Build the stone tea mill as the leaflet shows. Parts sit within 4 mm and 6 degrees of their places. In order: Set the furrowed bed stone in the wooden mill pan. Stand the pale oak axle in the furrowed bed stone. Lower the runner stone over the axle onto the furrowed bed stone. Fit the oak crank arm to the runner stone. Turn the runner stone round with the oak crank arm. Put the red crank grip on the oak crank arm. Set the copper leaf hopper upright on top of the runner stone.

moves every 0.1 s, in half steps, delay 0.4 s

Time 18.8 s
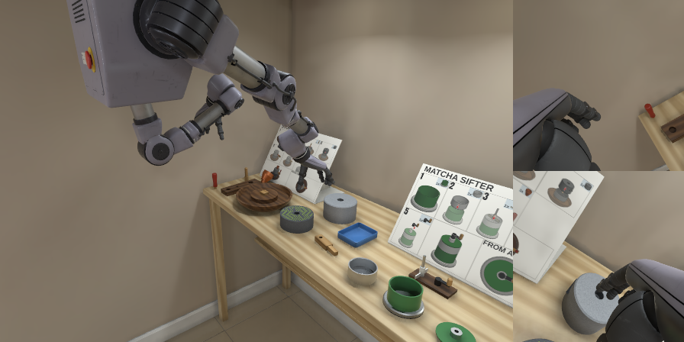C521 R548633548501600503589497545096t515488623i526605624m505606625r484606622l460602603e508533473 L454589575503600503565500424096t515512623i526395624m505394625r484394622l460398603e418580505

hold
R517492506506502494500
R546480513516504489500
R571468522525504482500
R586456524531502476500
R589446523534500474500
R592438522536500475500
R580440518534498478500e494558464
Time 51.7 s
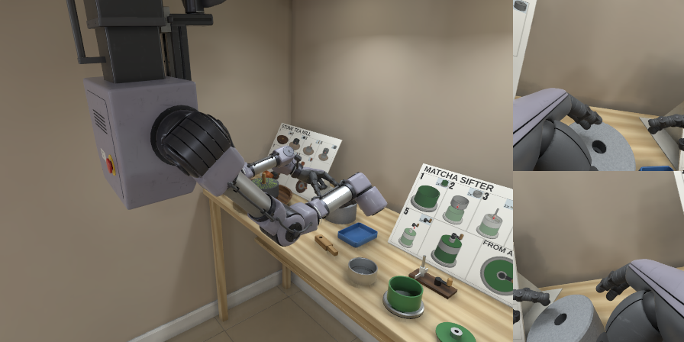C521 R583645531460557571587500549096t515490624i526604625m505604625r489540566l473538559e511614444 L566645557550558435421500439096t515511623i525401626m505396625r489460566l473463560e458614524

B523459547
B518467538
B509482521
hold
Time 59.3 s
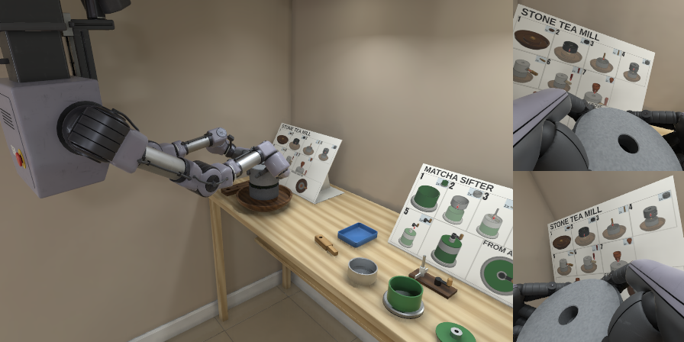C521 R508635589448556565579502562096t506476616i527613621m505607625r489541563l473538557e455599487 L500635598560559446434498425096t505521618i527387621m505393625r489459562l473462557e396598550

R474504524 L524502472500504500500
hold
hold
R488502509 L510502483
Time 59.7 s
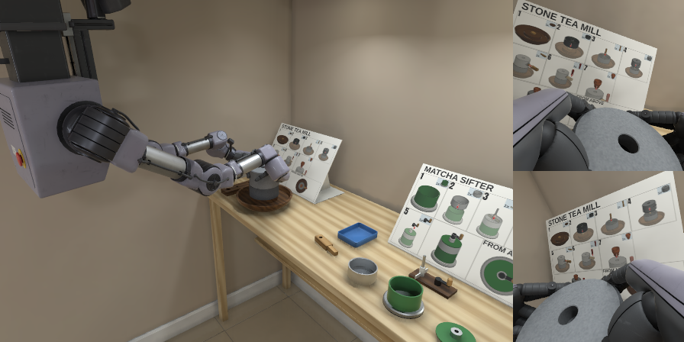C521 R508638589448555565579502562096t506476616i527613621m505606625r489541562l473538557e456598487 L500638598560559446434498425096t506521618i527387621m505393625r489459562l473462557e396597551

R500502496 L497500498
R517502480 L483498513
R531500465t504518508m500495501 L472492527t505484506
R543492456t500513505i500494502l500500499 L473470530t500488504
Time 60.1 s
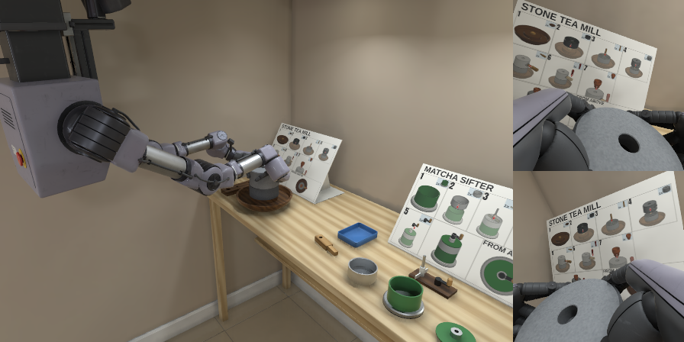C521 R508638589448556565578501562096t508475616i527613621m505606625r489540562l473538557e456598487 L500638598560559446434499425096t506522618i527388622m505394625r489459562l473462557e396597551

R549484453t497508502i501496501m500496500r500500499 L478448524t498492502i501504501
R553478446t501496499i500504499m500503499r500500503l500500503 L485444517t502502500i500499500m500496500r500500504l500501503
R552478445 L490456508
R542482453 L496476502
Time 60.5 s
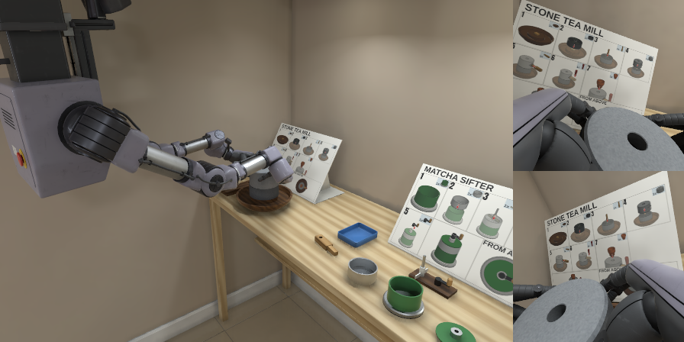C521 R512638585447555564577502563096t514489623i526603625m505602626r489540563l473538557e459599485 L496637601559559445433499426096t513513623i526394624m505398626r489459562l473462557e393599553

R524488475 Lr500500501
hold
hold
R497476489499500495500 L500490500t500494501i500503501m500501500
